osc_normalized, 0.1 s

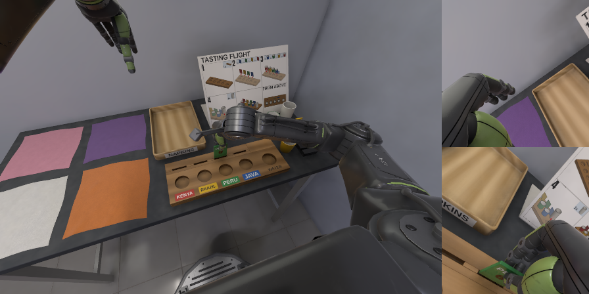R 464 -143 97, 0 -1 -100, 100 -1 0, 0, tips 15 39 124, 23 54 125, 6 54 125, -10 43 56, -22 42 51. L 588 52 372, 0 0 -100, -100 0 0, 96, tips 15 12 123, 21 -106 124, 4 -106 125, -13 -107 122, -28 -104 102. Base. Head -18 50. Camera 97 -25 551, 61 -20 -77, -31 -95 0

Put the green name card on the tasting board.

[0.001, 0.000, -0.010, 0.000, 0.000, 0.000, 1.00, 0.000, 0.000, 0.000, 0.000, 0.000, 0.000, 0.000, 0.000, 0.000, 0.000, 0.000, 0.000, 0.000, 0.000, 0.000, 0.000, 0.000, 0.000, 0.000, 0.000, 0.000, -1.00, 0.000, 0.000, 0.000, 0.000, 0.000, 0.000, 0.000, 0.000, 0.000, 0.000, 0.000, 0.000, 0.000, 0.000, 0.000, 0.000, 0.000, 0.000, 0.000, 0.000]
